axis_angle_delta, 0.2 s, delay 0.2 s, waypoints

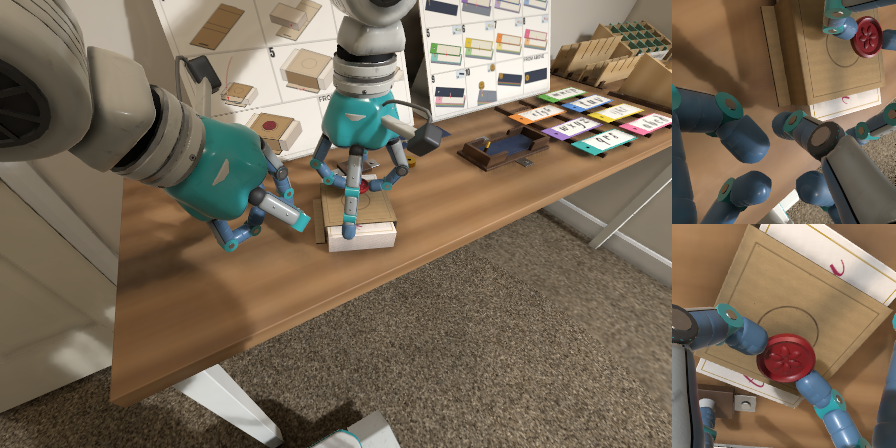R 397 -183 53, 0 0 -100, 57 82 -1, 27, tips 0 -21 111, 82 0 119, 0 20 111, -79 0 120. L 379 -79 78, 23 -57 -79, 29 -73 62, 6, tips 0 0 123, 19 0 91, 0 -20 91, -19 0 91. Base. Head -25 45. Camera 150 -35 274, 63 -30 -71, -43 -90 0

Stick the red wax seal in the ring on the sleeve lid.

right position: -0.4 0.2 -0.9; rotation: 0.00 0.02 -1.00 3.6; gripper: 1.3; thumb: 0.0 0.3 -0.1; index: 0.0 0.0 0.0; middle: 0.0 -0.5 -0.2; ring: 0.0 0.0 0.0
left position: 0.1 -0.1 -0.1; rotation: -0.58 0.70 0.42 0.4; gripper: 0.6; thumb: 0.0 0.0 0.0; index: 0.0 0.0 0.0; middle: 0.0 0.0 0.1; ring: 0.0 0.0 0.0
base: -0.1 0.0 0.0
head: -0.8 -0.8
